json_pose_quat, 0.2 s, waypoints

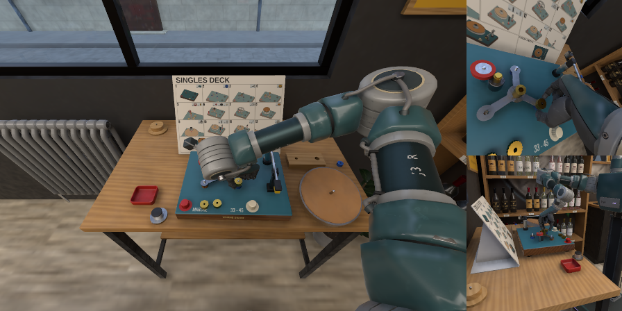R 462 -129 882, -1 1 -100, 62 -78 -1, 18, tips 14 25 124, 15 69 125, 7 45 63, -10 43 56, -22 42 51. Base. Camera 132 -24 1346, 68 -18 -71, -26 -97 0
{"arm": {"position": [0.462, -0.129, 0.882], "rotation": [0.005, -0.944, -0.331, 0.002], "gripper": 0.018, "thumb": [0.014, 0.025, 0.124], "index": [0.015, 0.069, 0.125], "middle": [0.007, 0.045, 0.063], "ring": [-0.010, 0.043, 0.056], "little": [-0.022, 0.042, 0.051]}, "base": [0.000, 0.000, 0.000]}

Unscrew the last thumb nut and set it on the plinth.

{"arm": {"position": [0.462, -0.129, 0.881], "rotation": [-0.002, -0.993, 0.120, 0.002], "thumb": [0.015, 0.024, 0.124], "index": [0.015, 0.070, 0.125], "middle": [0.007, 0.043, 0.072], "ring": [-0.010, 0.040, 0.064], "little": [-0.022, 0.040, 0.057]}}
